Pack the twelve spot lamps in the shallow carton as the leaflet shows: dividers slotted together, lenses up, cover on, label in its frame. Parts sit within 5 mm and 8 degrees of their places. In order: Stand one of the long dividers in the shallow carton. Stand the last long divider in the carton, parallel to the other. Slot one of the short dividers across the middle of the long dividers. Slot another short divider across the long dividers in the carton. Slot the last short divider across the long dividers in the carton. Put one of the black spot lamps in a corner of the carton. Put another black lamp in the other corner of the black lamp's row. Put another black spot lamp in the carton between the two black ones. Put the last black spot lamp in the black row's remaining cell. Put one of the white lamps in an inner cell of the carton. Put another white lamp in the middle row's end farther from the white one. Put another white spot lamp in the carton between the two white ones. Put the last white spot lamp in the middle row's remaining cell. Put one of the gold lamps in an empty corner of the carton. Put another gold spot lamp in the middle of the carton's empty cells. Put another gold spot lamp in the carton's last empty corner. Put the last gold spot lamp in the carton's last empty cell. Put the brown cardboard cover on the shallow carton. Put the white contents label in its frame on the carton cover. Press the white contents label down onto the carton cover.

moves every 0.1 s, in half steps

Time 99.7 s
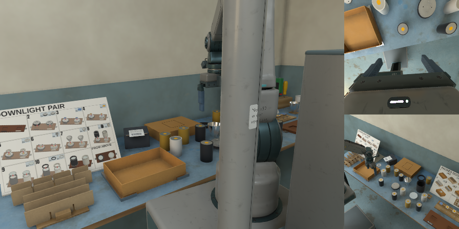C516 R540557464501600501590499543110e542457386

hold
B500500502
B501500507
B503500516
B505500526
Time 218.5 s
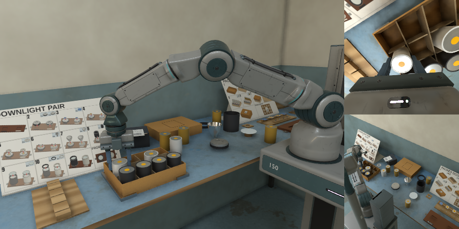C516 R451603442500600500598500519054e531512426

hold
hold
hold
R502500499500500500524
hold
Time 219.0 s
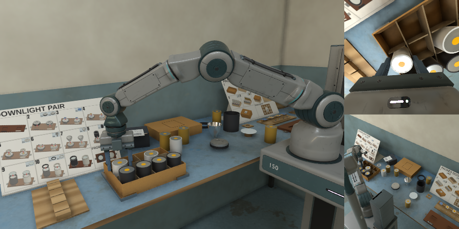C516 R451603442500600500598500519076e531512426

hold
hold
R500482500
R498452501
R504428507
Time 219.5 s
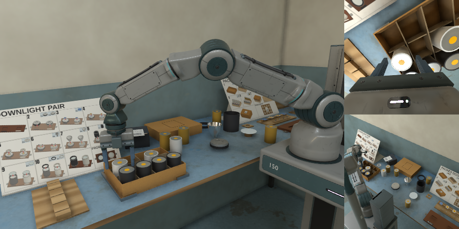C516 R451600442501600500598499519078e532510426

R517422520
R538440540500502500500
R559468565500504500500
R573490581500506500500
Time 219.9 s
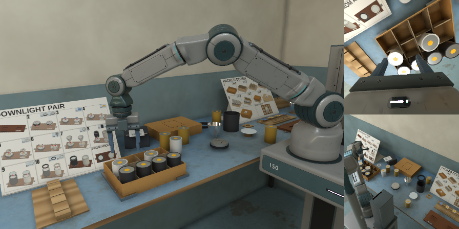C516 R458588449500600500598500518078e538499428

R577498586500506500500
R579498586
R579498586502504499500
R579498588502506499500
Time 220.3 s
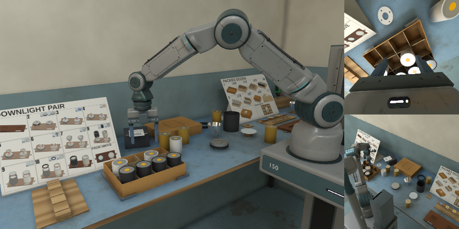C516 R473588466500600500599500514078e545489434

R579498586
R579498586500504500500
R577498586500504500500
R576500585500506500500
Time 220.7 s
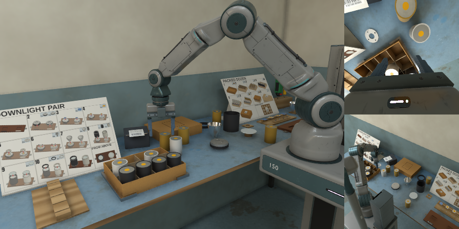C516 R489587483499600500599501511078e551482442

R575500583
R562508568500504500500
R542524545
R519530521
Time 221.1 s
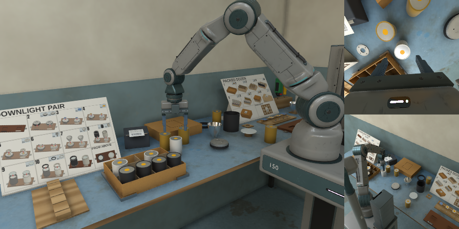C516 R501589497499600500600501508078e555480449

hold
hold
hold
hold
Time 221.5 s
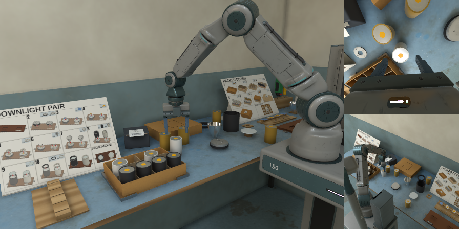C516 R502592498499600500600501508078e554481449

R496520501499502498500
R492538502
R494552502
R496548501
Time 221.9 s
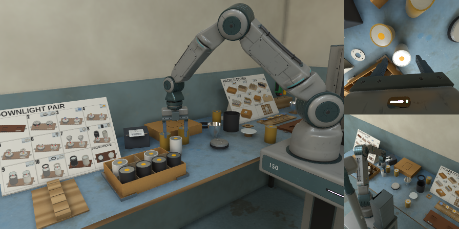C516 R501598498500600500600500508078e551484451

R502540499
R500530500
R500516500
hold
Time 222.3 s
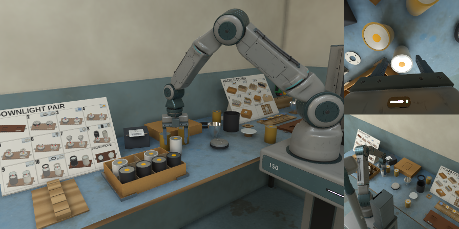C516 R501604498500600500600500508078e548488452

hold
R500500500500500500460
R500500500500500500460
R500500500500500500460
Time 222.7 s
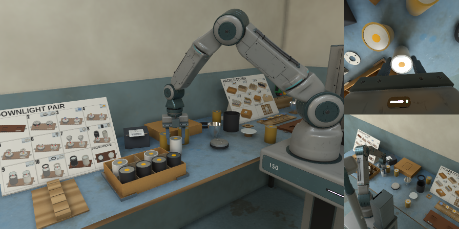C516 R501604498500600500600500508054e548488452

R499500498500500500490
R499494498500500500490
R499470498500500500490
R497438499
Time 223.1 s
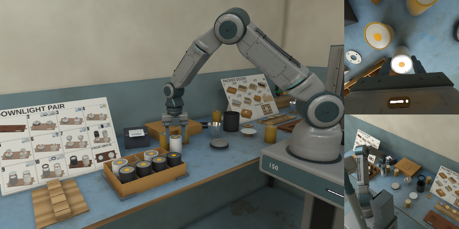C516 R501601498500600500600500508054e549487451

R493410492500502500500
R486400482500504500500
R470406461500506500500
R457422445500508500500
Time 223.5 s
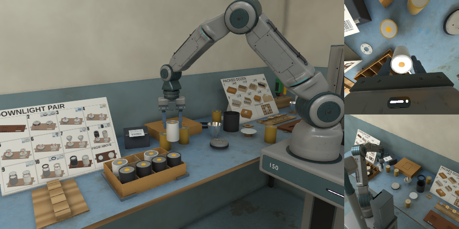C516 R497582493500600500600500504054e555479446

R443448428499512498500
R436470420499514498500
R433490412500514500500
R433500410501514502500
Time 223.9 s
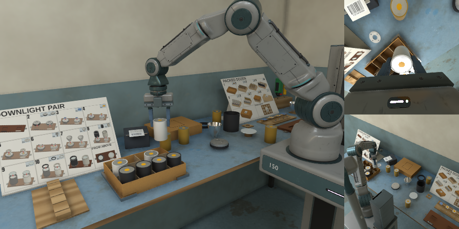C516 R484577477501600500600499495054e553480438

R433506410500516500500
R432506413500516500500
R432506413500514500500
R437506416500514500500
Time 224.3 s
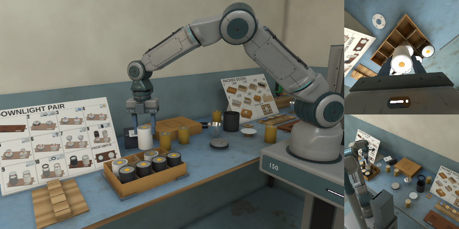C516 R471578459501600500599499485054e547487429

R447504429500512500500
R460504448501508502500
R479500473499504503500
hold
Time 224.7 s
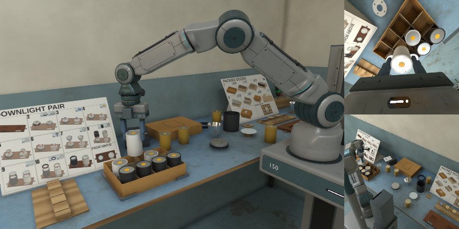C516 R464579450500600500598500479054e543492425

hold
hold
hold
R502526499
R503554501502500499500
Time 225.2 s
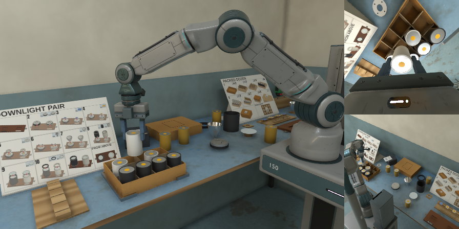C516 R464580450500600500598500479054e543493425

R502564499
R500552500
R502542499
R503544501
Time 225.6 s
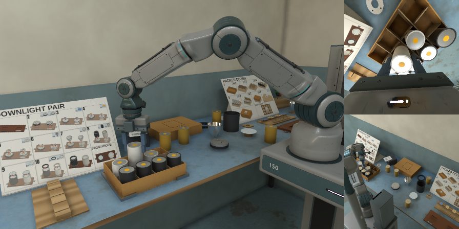C516 R464592450501600500598499479054e540497424

R500548500
R501552502
R502544499
R502530499
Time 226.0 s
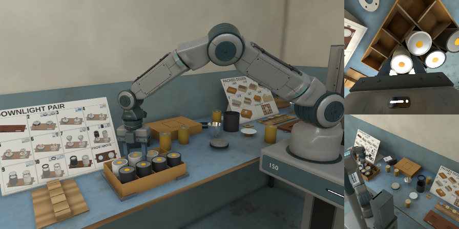C516 R464602450501600500598499479054e537501424

hold
R500504500
hold
hold
R500500500500500500524
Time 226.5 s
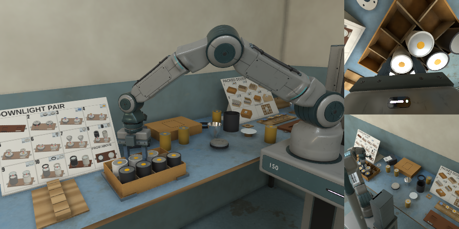C516 R464603450501600500598500479054e536502424

hold
hold
hold
R500494500
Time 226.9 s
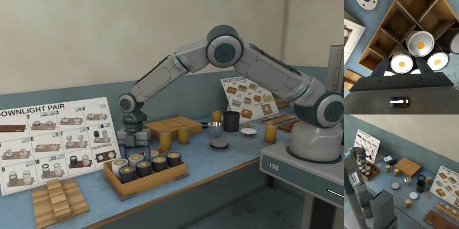C516 R464603450501600500598500479078e536502424

R500466500
R501436502
R508416518
R517418539
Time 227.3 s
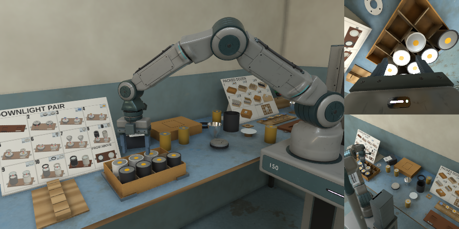C516 R465591452500600500598500479078e540497425

R529434570502500499500
R539454593504500499500
R545466605504500499500
R543468606504500499500
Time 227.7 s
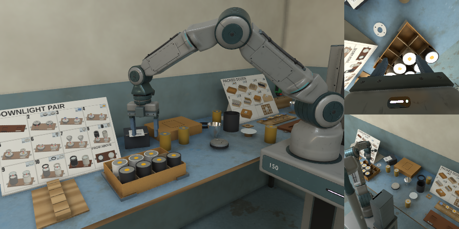C516 R473582470501600502598500479078e544490431

R543466606504500499500
R544468603506500498500
R544466603
R544466603504502499500
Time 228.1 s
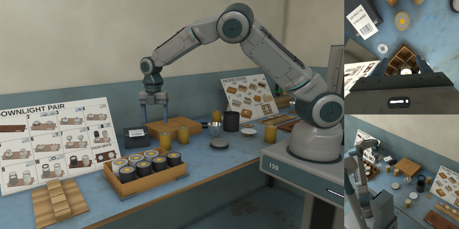C516 R482575491501600505598500479078e548486440

R544466608504502499500
R543468606504500499500
R542468604504500501500
R544468603504500501500
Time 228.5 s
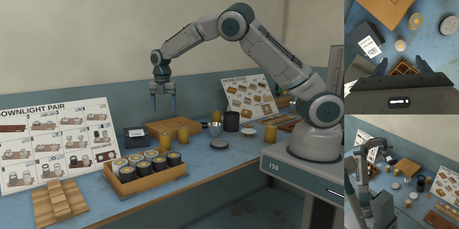C516 R491568512502600508598500479078e551484449

R545466605504500499500
R543466606504500499500
R543468606506500498500
R545468605
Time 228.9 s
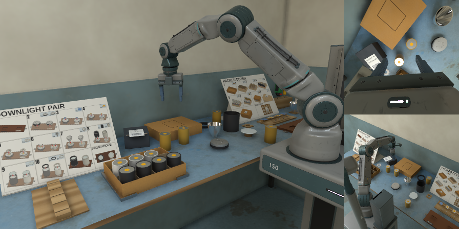C516 R500562533503599511598500479078e553485459

R544468603504500499500
R542468602504502501500
R534474584
R527480563
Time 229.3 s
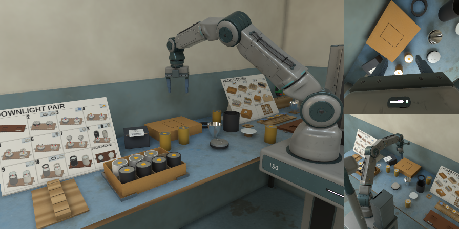C516 R508556551503599513598500478078e555488470

R515490533502500499500
R506498513
hold
hold
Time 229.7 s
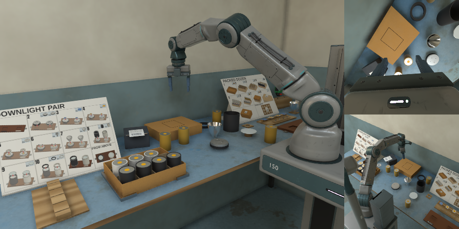C516 R509555554503599513598500478078e555489473

hold
R500494500
R500482500e497484499
R500464500e497466499
R499450498e499452498
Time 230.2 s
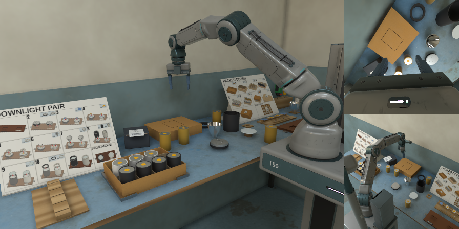C516 R509551554503599514598500478078e555486473

R499444498e502452499
R500448500e502454499
R501452502e500456500
R500460500e500456500
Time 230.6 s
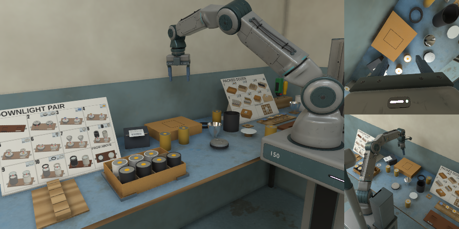C516 R509541554503599514598500478078e555477473

R500472500e497460499
hold
hold
hold
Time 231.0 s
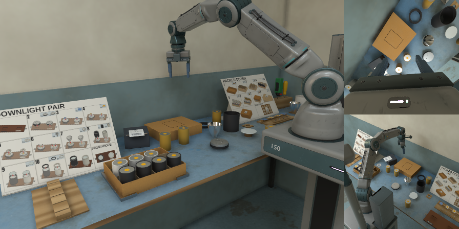C516 R509538554503599513598500478078e555472473

hold
hold
R500498500
B505500497
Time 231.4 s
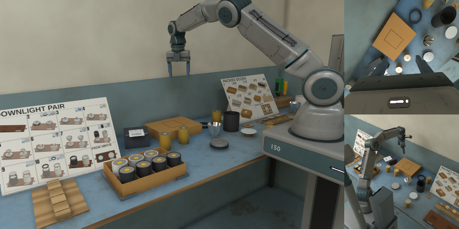C516 R509538554503599514598500478078e555472473

B514500492
B528500485
B540499478
R497500499 B552499472
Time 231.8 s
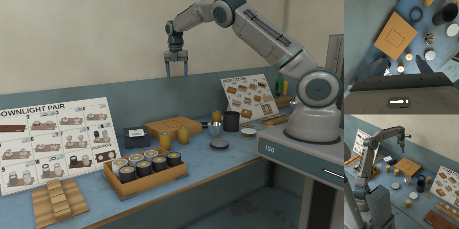C516 R505538554504599513597500475078e548472471

B560498467
R500500500 B566498465
B570498462
B571498463
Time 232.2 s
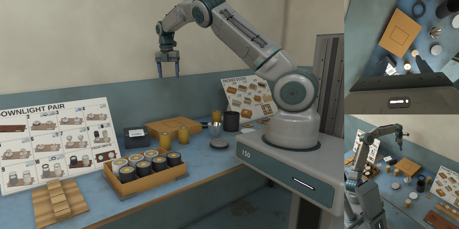C516 R494538552505599513594500466078e529472465

B569498463
B565498464
B558498468
B549498473
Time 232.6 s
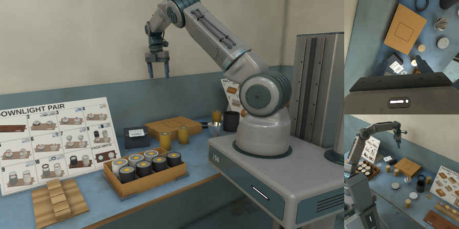C516 R483538552506599512590500456078e509472462

B538499480
B526499488
B513500496
B508500501
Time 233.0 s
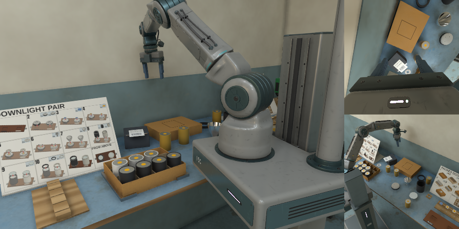C516 R477538552507599512588500453078e500472461

R502498499 B514500508
B527500515
B540501523
B551501529
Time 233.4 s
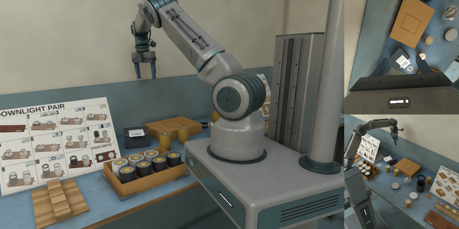C516 R465537546506599512590500456078e490472456

R497500499 B560502533
B567502534
B570502537
B571502536
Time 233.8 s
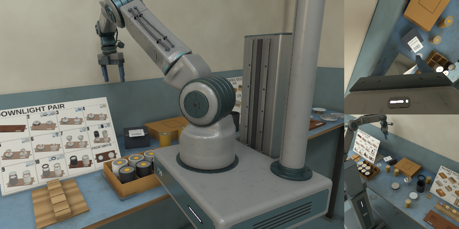C516 R428538527505599513593500464078e462472440

B568502537
B564502535
B557502530
B549501525
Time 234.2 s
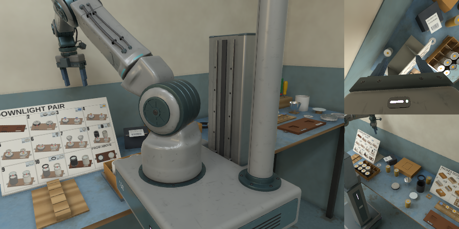C516 R393538504504599513596500473078e436472421

B537501519
R505500503 B525500512
hold
hold
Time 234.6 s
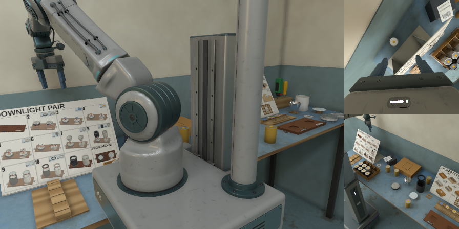C516 R379538493504599514597500477078e425472412

hold
hold
hold
hold
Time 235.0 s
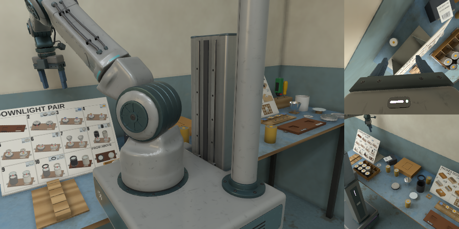C516 R380538494503599513597500477078e425472412

hold
R487526511494500502496
R471552520489502504500
R468576530488504502500
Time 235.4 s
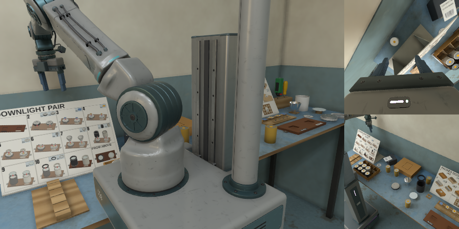C516 R378542496502599510597500477074e424476417

R471580528492504502500
R480580523496506501500
R484580522499508503500
R489578518498512501500
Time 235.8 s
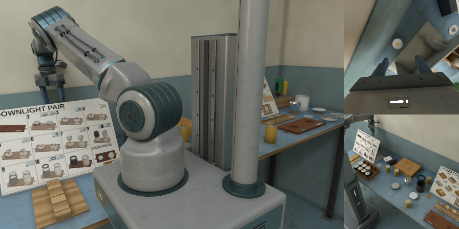C516 R373558501502600506596500473074e420489425

R493574511498514501500
R496570508498516501500
R497570505499516503500
R497568503499516503500
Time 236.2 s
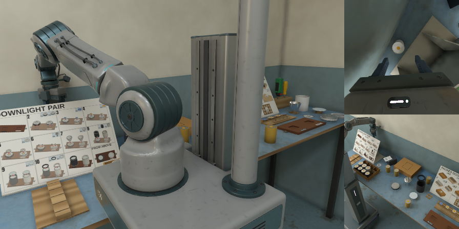C516 R372573503502600504593500463074e417497428

R498564501500518500500
R500560500502520499500
R502556499504520499500
R501550497506520498500
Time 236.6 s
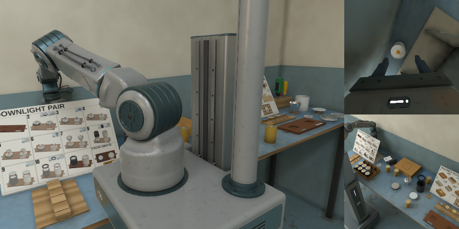C516 R372585503502600504587500451074e415502429

R501544497505518496500
R502526499
R502510499500504500500
hold
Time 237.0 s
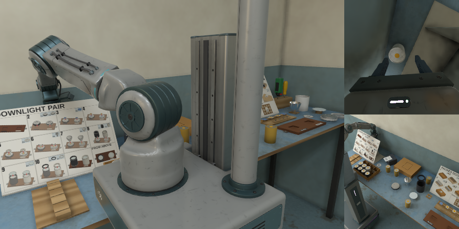C516 R372591503504600506583500444074e413506428

hold
hold
R497506503504490499500
R494512508505478496500
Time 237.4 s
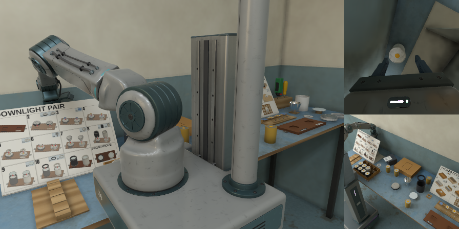C516 R372592503504600508585500447074e413506428

R491518511507468496500
R490518514508464498500
R491522511506460498500
R492526509504460499500
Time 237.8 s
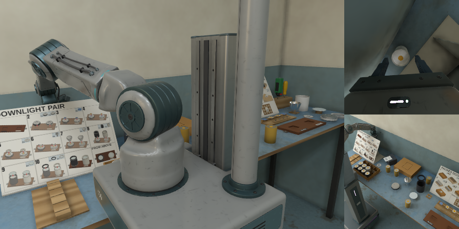C516 R370596506504599513596500471074e413508429

R495530504498464501500
R499530503494468502500
R500530500494478502500
R500528500
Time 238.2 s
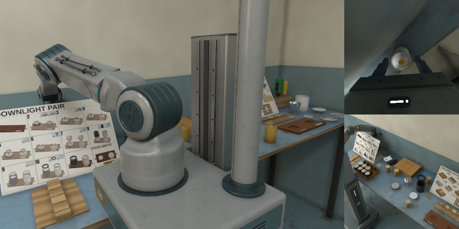C516 R369602506501599510599500489074e414511432

R499518498498496501500
R500506500
R501500502500500500500
R500500500
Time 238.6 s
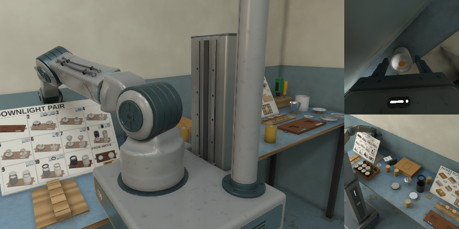C516 R369604506501600510600500490074e414513432

hold
R500498500500500500460
R500500500500500500460
R500500500500500500460
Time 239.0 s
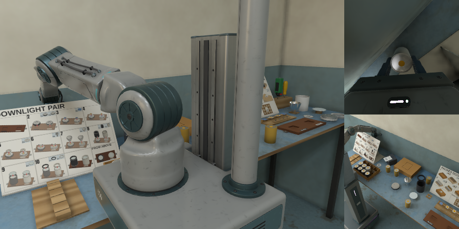C516 R369604506501599510600500490054e414513432

R500500500500500500490
R500492500502506499490
R502478499504516499490
R501464497506528498500
R503456497506534498500
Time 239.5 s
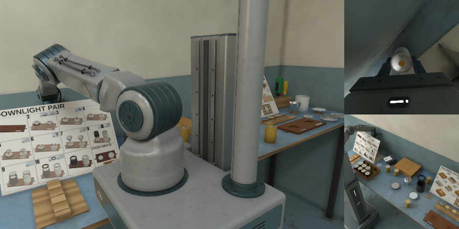C516 R369600506503599512598500480054e413511431

R506460494502538499500
R511466490496540501500
R513468489492538502500
R511470490492532502500
